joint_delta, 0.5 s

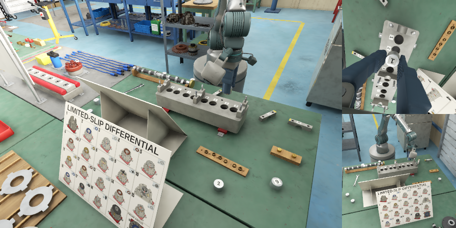R joints -26 17 103 -1 60 116, 481 218 181, 0 -1 -100, 100 1 0, 31. Torso joints 83. Base. Camera 1149 429 633, -61 -46 -64, -55 83 -7

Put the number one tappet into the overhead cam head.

R465566504505426533492 B500500500
